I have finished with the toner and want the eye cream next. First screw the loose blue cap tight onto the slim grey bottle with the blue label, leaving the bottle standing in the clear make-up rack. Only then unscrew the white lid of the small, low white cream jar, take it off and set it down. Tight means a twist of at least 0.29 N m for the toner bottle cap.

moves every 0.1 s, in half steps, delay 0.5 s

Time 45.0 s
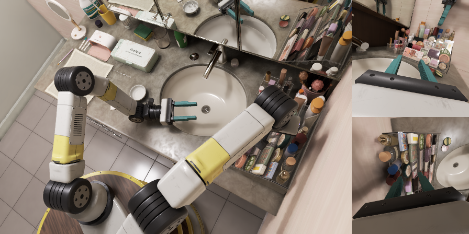C564 R528716312512599507407509535047e451648252 L457761358600500492492500400052e364677361

R459538587535496496500
R462540587535496496500
R465542586537496497500
R466544584537498497500e543536498
R469548582535500496500
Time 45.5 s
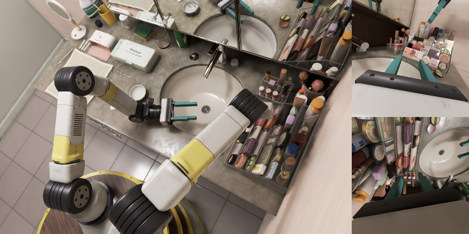C564 R513721338514591538403505522047e444640249 L457761358600500492492500400052e364677361

R476556579534502495500
R482562576535502493500
R486566571535504493500
R488568570534506495500
R487568572534504495500
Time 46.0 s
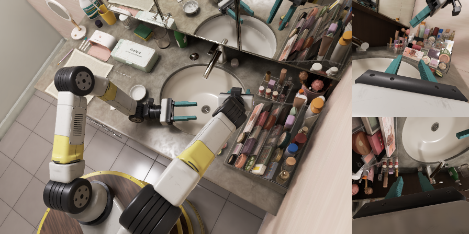C564 R503733362515574566402502520047e449644249 L457761358600500492492500400052e364677361

R489564568533504492500e559668514
R492558560532506494500e537662520
R491552553528506496500e519654519
R494540536521504496500e508622514
R498526520514502497500
